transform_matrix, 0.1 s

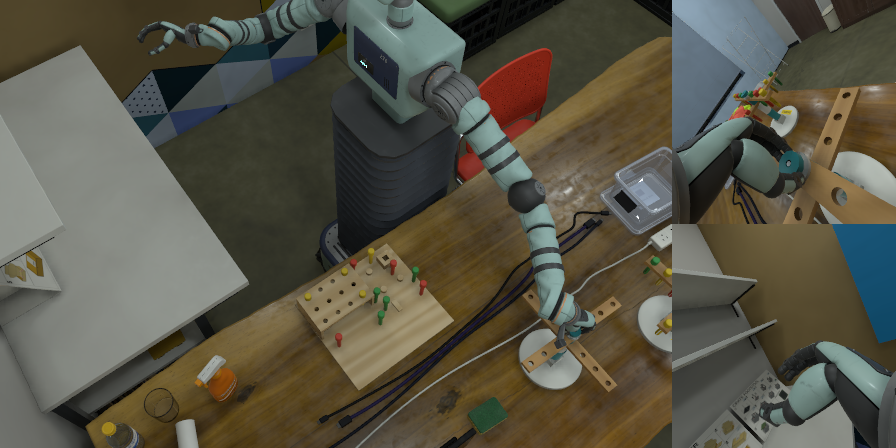R 526 -426 579, 97 -4 -23, -1 -99 15, 42, tips 13 12 104, 18 67 105, 3 67 105. L 45 813 244, 0 0 -100, 88 -47 0, 25, tips 13 -20 104, 17 -58 105, 3 -57 104. Base. Camera 849 930 1809, -28 -41 -87, -80 60 -3
right matrix: 0.230 -0.005 0.973 0.526 0.148 -0.988 -0.040 -0.426 0.962 0.154 -0.226 0.579; gripper: 0.042; thumb: 0.013 0.012 0.104; index: 0.018 0.067 0.105; middle: 0.003 0.067 0.105
left matrix: 0.468 0.884 -0.003 0.045 0.884 -0.468 -0.002 0.813 -0.004 -0.002 -1.000 0.244; gripper: 0.025; thumb: 0.013 -0.020 0.104; index: 0.017 -0.058 0.105; middle: 0.003 -0.057 0.104
base: 0.000 0.000 0.000

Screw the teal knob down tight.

right matrix: 0.228 -0.005 0.974 0.524 0.148 -0.988 -0.040 -0.426 0.962 0.153 -0.225 0.580; index: 0.017 0.066 0.105
left matrix: 0.730 0.683 -0.004 0.044 0.683 -0.730 -0.002 0.812 -0.004 -0.001 -1.000 0.245; gripper: 0.010; thumb: 0.014 -0.031 0.102; index: 0.017 -0.049 0.103; middle: 0.004 -0.053 0.103
